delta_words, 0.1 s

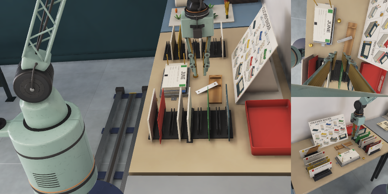R 117 783 1320, -1 100 3, 99 1 -13, 24. Camera 942, -8 56 83, 99 13 0

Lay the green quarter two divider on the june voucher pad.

R right 15 down 8 near 55 tipnear 1
